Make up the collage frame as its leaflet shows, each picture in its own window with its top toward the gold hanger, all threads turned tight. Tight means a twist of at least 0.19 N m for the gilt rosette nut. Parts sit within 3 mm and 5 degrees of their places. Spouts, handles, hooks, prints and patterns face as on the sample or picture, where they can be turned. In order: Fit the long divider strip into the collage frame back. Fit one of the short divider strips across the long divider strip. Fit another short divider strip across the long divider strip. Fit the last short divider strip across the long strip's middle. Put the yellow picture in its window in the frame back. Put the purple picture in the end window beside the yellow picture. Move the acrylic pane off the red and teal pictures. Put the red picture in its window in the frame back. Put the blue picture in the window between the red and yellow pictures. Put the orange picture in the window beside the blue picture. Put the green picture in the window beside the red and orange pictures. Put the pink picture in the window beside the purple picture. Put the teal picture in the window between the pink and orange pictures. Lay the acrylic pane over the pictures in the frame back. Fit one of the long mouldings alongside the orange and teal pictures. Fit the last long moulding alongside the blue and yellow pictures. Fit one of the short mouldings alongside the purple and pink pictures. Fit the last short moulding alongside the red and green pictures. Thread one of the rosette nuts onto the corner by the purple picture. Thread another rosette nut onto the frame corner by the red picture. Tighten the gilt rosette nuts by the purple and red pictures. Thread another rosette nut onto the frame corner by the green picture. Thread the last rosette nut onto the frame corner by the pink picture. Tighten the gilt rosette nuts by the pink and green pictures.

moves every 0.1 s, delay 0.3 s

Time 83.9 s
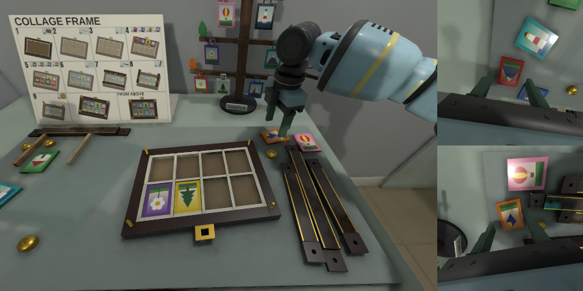C544 R541577350500600500526500404067e595533297 L368578277500600500600500501066e358537203

L500517499
L500511500
hold
hold
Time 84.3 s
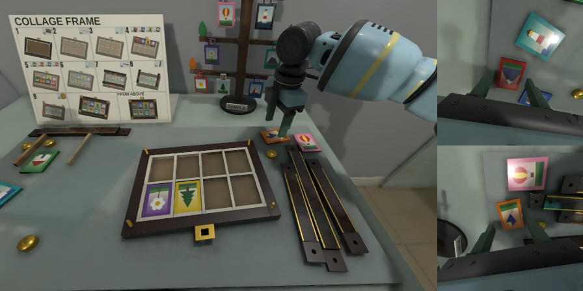C544 R541577350500600500526500404067e595533297 L368585277500600500600500501066e358538201

L500499500500500500485
hold
L500500500
L500500500500500500496
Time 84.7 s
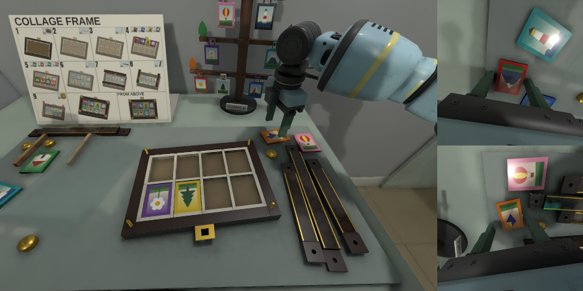C544 R541577350500600500526500404067e595533297 L368587277500600500600500501061e358538201

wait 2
L500485500
L501471500
L510463502
L521465503
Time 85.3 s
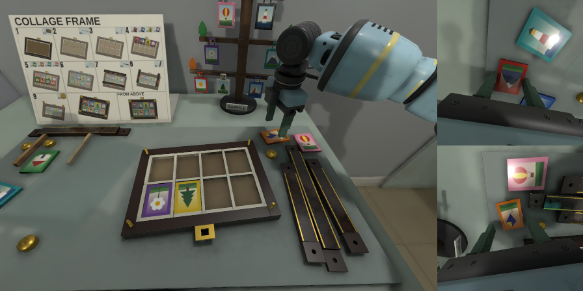C544 R541577350500600500526500404067e595533297 L368586277500600500600500501054e358538201

R500500500 L537477506500499501500
L550490508e503490522
Re500498500 L558498509500499500500e504487527
L561500509500498499500
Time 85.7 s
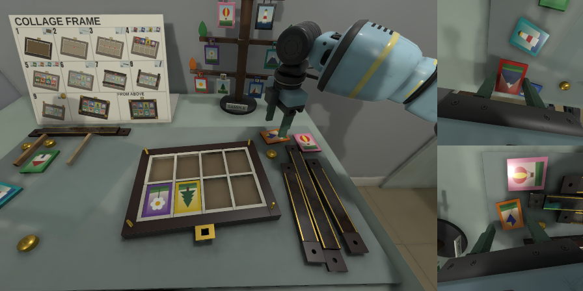C544 R541577350500600500526500404067e595533297 L374571278500600500600500501054e358535206

L561501509
L560500509499498499500
L560500509500498500500
L560500509500498500500e520483545
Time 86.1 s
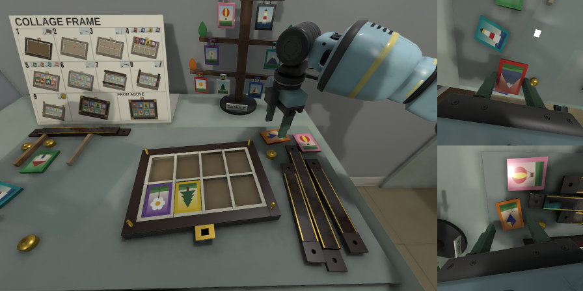C544 R541577350500600500526500404067e595532297 L402570283499600500600501504054e361529220

L561501510
L559501510500499499500
L560501509500498499500
L561500509e538486544
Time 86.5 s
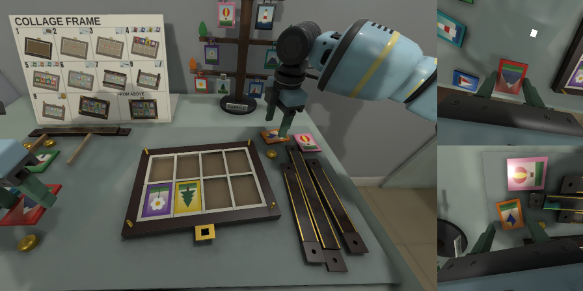C544 R541578350500600500526500404067e595532297 L425571287499600500600501506054e369523241

L561499510500499500500
L561499510500498500500
L560501509
L559501509501499500500e551493531
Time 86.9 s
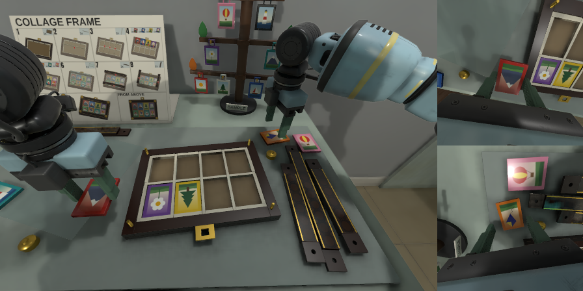C544 R541577350500600500526500404067e595532297 L455570292499600500600501508054e385518261

L559500510501498500500e553492526
L560499510e555494522
L560500509500499499500e555498518
L559501509500498499500e556500514
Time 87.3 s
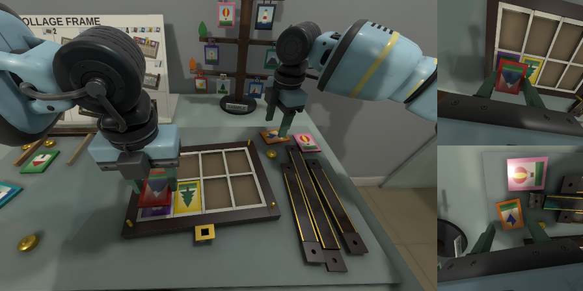C544 R541577350500600500526500404067e595532297 L478571296499600500599501510054e408515275

L557504509
L549509508501499500500
L530519505
L511527503
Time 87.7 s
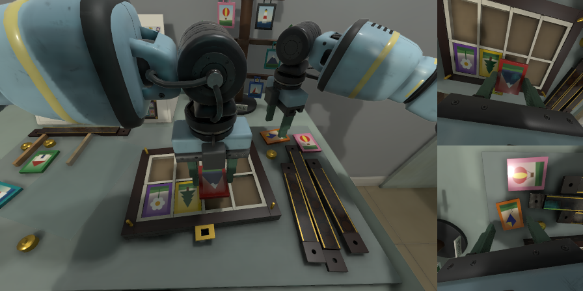C544 R541577350500600500526500404067e595532297 L504571300500600499599500513054e433515282

L500519501
L499507500
hold
hold
